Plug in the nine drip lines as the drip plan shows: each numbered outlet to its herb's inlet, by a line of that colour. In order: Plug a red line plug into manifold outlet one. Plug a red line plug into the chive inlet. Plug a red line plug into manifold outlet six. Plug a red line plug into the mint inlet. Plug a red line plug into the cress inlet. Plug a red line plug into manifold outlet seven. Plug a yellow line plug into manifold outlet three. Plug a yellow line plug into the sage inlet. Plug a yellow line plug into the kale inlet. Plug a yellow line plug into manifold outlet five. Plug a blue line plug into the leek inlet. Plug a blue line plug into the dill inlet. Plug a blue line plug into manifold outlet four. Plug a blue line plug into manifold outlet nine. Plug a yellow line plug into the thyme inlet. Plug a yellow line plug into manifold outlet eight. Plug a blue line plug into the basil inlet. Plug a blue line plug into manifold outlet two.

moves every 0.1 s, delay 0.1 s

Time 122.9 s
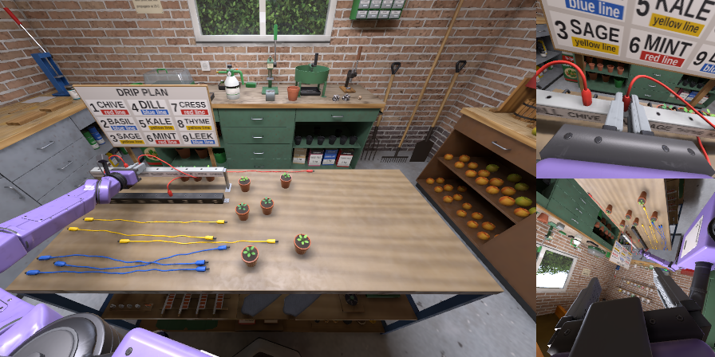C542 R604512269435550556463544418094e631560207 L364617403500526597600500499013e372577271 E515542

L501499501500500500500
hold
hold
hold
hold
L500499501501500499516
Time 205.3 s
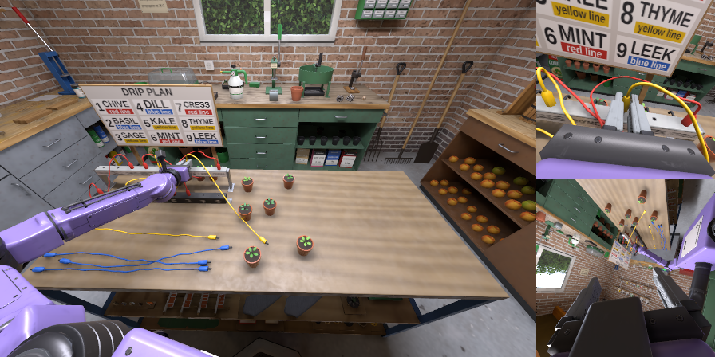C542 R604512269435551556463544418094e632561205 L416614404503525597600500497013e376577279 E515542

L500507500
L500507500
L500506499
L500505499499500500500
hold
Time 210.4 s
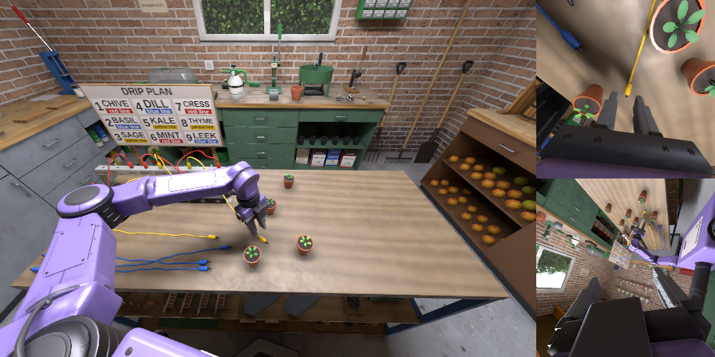C542 R604512269435551556463544418094e632561206 L493636333518597485567499574029e405578312 E515542

hold
L500500500500500500500
hold
L501502500
L505510499
L509520499500499500500
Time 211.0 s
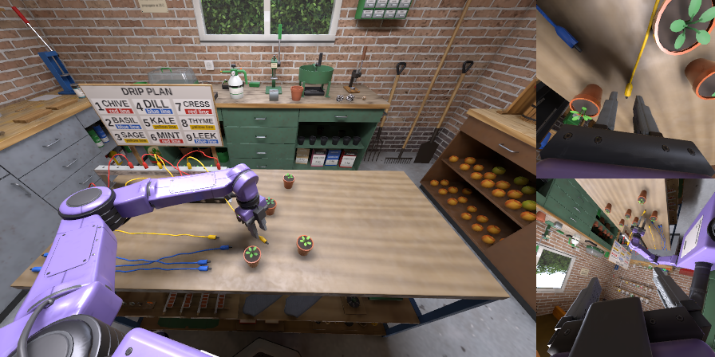C542 R604512269435551556463544418094e632561206 L493637334520597483567499574029e405579312 E515542

L508527499
L505529500
L502525501
L500519500
L499511500
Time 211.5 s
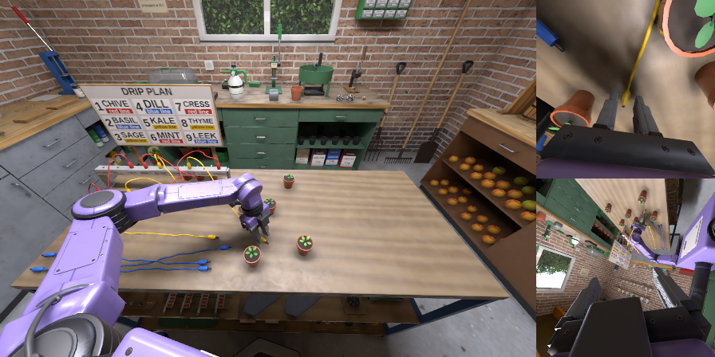C542 R604512269435551556463544418094e631561206 L496647333520597483566500575029e407583313 E515542

hold
hold
L500501500500500500471
hold
hold
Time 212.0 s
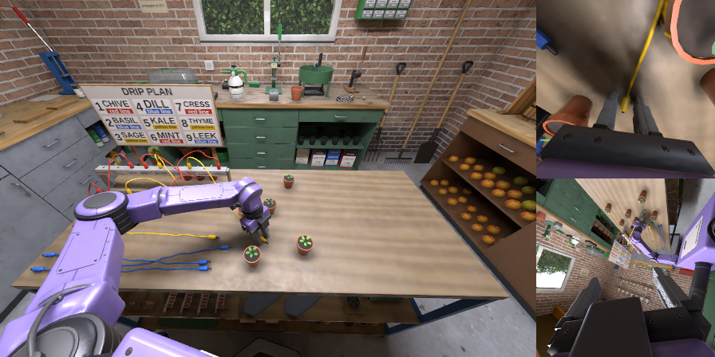C542 R604512269435551556463544418094e631561206 L496650333520597483566500575019e407584313 E515542

hold
hold
hold
hold
hold
L500489501
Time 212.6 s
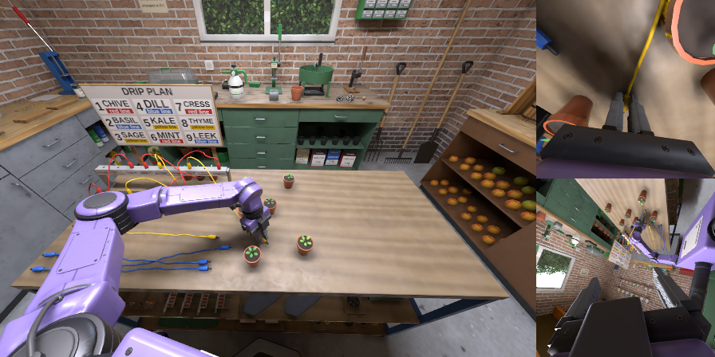C542 R604512269435551556463544418094e632561206 L496650333520597483566500575013e408584313 E515542

L500474501501501501500
L496455502505502503500
L490445503510504506500
L474446508515505509500
L457455513519506512500
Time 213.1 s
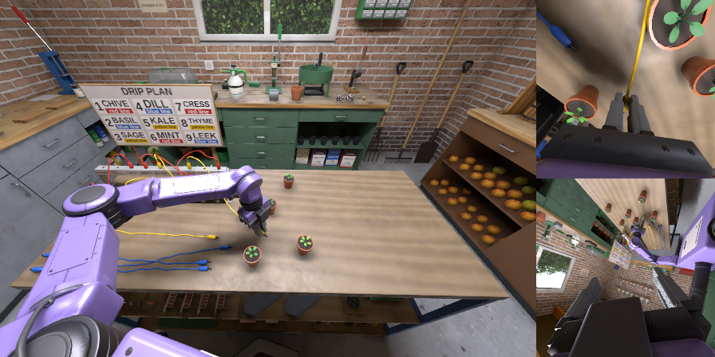C542 R604512269435551556463544418094e631561206 L494636334516598490568497573013e406578313 E515542

L442468517521507513500
L434480519521508514500
L430488520521508514500
L428493521522507514500
L428496521522507514500
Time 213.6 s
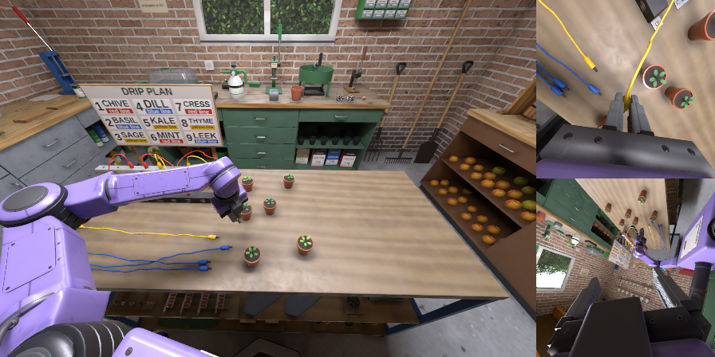C542 R604512269435551556463544418094e632561206 L470624342499598518577489563013e394569303 E515542

L428497521522507514500
L429498521521507514500
L429498520521507514500
L429497520522508513500
L429497520522508513500e475520435
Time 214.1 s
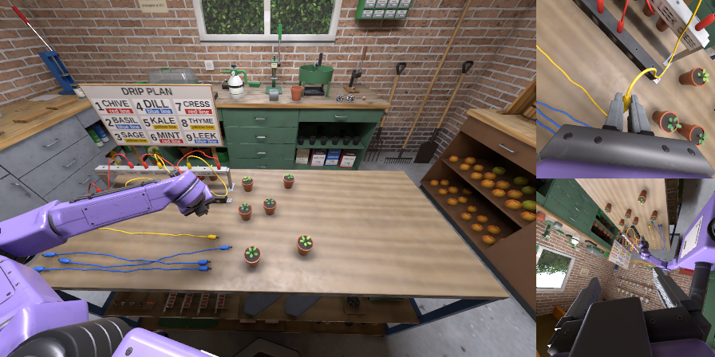C542 R604512269435551556463544418094e632561206 L441623350486587548585486551013e378573283 E515542

L429496520522507514500e480516434
L428496519522507514500
L429497519522507514500
L429497519522507514500
L430501519522508514500
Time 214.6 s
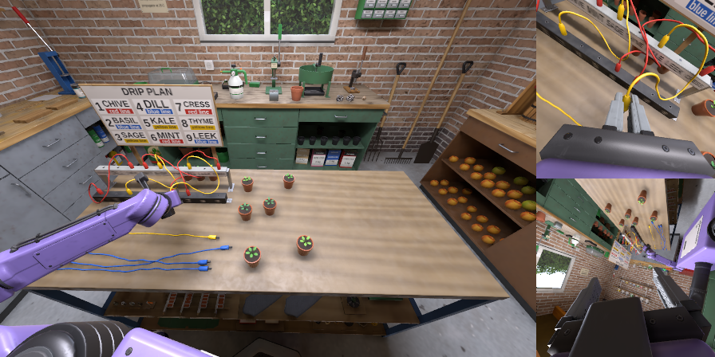C542 R604512269435551556463544418094e632561206 L412622359478564573592489537013e370580257 E515542

L432505520522508513500
L441514525522508513500
L453524532521507512500
L468530539516506510500
L481530544512505508500
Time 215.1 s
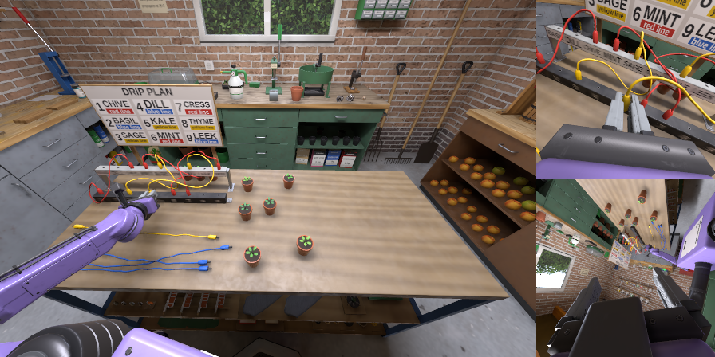C542 R604512269435551556463544418094e632561206 L387626370477534591597496526013e371586243 E515542

L489522539
L493513531503502503500
L496505518
hold
hold
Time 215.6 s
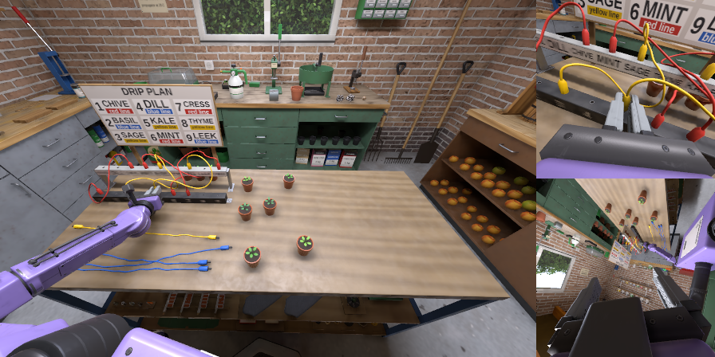C542 R604512269435551556463544418094e632561205 L383633383479526594598500522013e371589256 E515542

hold
hold
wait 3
L500501501
L499503501
L499505501
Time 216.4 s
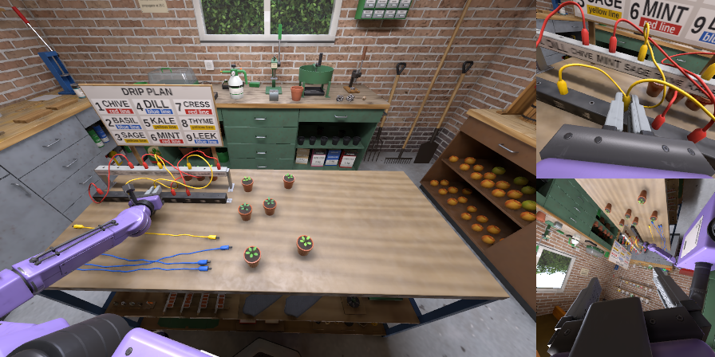C542 R604512269435551556463544418094e632561206 L383633384479526594598500522013e371588257 E515542

L500506500
L501508500
L500508500
hold
hold
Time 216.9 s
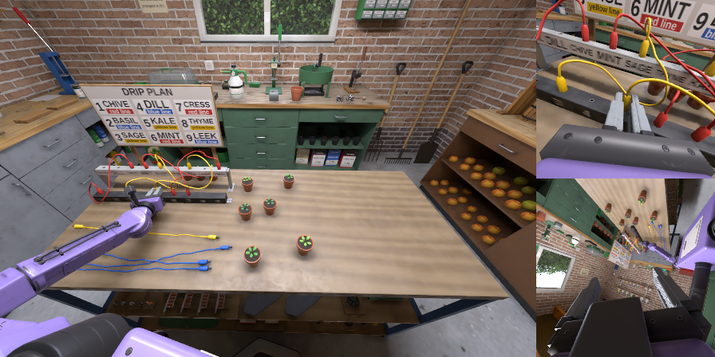C542 R604512269435551556463544418094e631561206 L383636384479525594598500522013e371588259 E515542

hold
hold
L500508501
L500511501499500499500
L500514501498500499500
